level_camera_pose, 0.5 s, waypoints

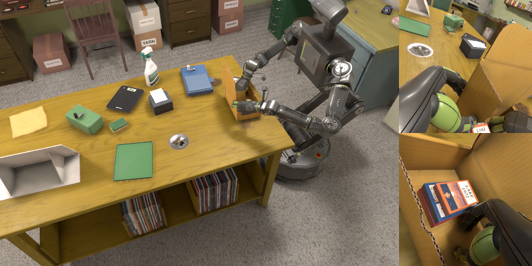R 213 1345 1412, -3 100 3, -67 0 -74, 30, tips 13 22 124, 22 64 123, 6 70 125, -10 41 65, -21 39 58. L 189 1220 1262, -22 52 83, 97 0 25, 39, tips 11 -19 124, 23 -73 125, 6 -72 124, -10 -40 60, -21 -40 54. Base. Camera 2125, -2 76 65, 100 3 0
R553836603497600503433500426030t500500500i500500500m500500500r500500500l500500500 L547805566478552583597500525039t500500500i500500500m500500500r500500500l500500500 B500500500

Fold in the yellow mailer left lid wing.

R554840603498600504433502426031t502502500i501506501m500500501 L546804566476551582596500528024t506470491i500511498m500512497r499498496l500498497
